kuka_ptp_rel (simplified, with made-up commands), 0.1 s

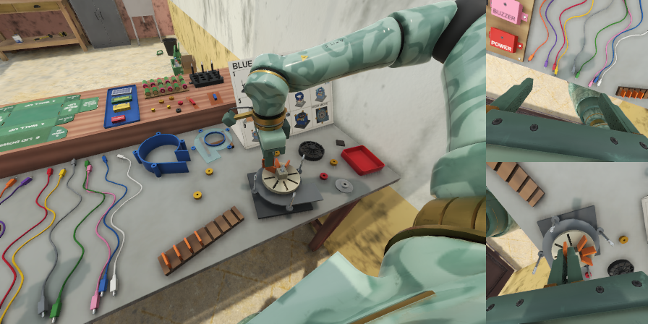R joints 130 54 -127 123 -108 92 -33, 403 -272 165, -4 -8 -100, 92 -39 0, 4. L joints 110 64 -80 105 154 -139 96, 448 347 293, 0 0 -100, 0 -100 0, 110. Torso joints 308. Base. Head -31 47. Camera 145 -41 524, 58 -35 -73, -51 -86 0

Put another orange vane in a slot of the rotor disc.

R: PTP_REL {A1 -1.23, A2 0.06, A3 0.08, A4 -0.25, A5 -0.80, A6 -0.13, A7 -0.35}
R: GRIP(0.0)
L: PTP_REL {A1 0.10, A2 0.08, A3 -0.02, A4 0.13, A5 0.09, A6 -0.03, A7 0.09}
